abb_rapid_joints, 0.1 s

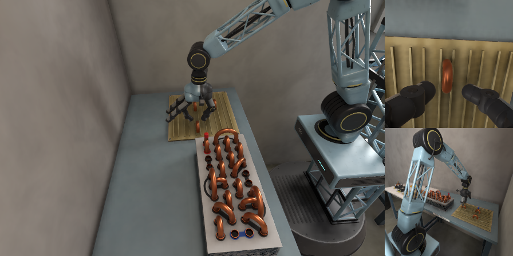R joints 4 16 -6 110 3 50 -12, 646 -89 73, 6 0 -100, 100 1 6, 33, tips 0 -29 175, 30 124 157, 0 27 178, -30 124 157. Torso joints 287. Base. Camera 684 685 694, -1 -75 -66, -100 6 -5
MoveAbsJ [3.7,15.9,-6.2,110.4,3.3,50.2,-12.4], vmax, fine, tool0;
g_MoveTo 33.3;
Set_thumb [0.0,-29.4,175.5];
Set_index [30.3,124.4,157.0];
Set_middle [0.0,27.2,177.8];
Set_ring [-30.3,124.3,157.3];
Set_torso [287.0];
Set_base [0.0,0.0,0.0];

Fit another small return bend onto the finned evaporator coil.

MoveAbsJ [3.7,16.6,-6.1,111.0,3.4,49.0,-12.4], vmax, fine, tool0;
g_MoveTo 27.8;
Set_thumb [0.0,-25.9,175.5];
Set_index [30.3,124.1,157.4];
Set_middle [0.0,23.7,177.8];
